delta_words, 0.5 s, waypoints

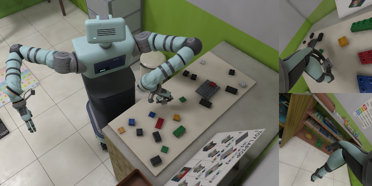R -577 1069 603, 0 100 0, 41 0 -91, 81, tips 13 -10 103, 18 89 104, 3 90 105. L 135 1024 708, -2 100 -1, -98 -2 -20, 16, tips 14 -19 91, 15 -59 91, 5 -37 56. Base. Camera 1892, 0 80 60, 100 0 0

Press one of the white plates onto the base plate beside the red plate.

R right 1 tipaway 0 L right 176 down 1 away 29 tipnear 2 cw 27 tipleft 3 close 15t500497499i500503499m500500500 B500500500
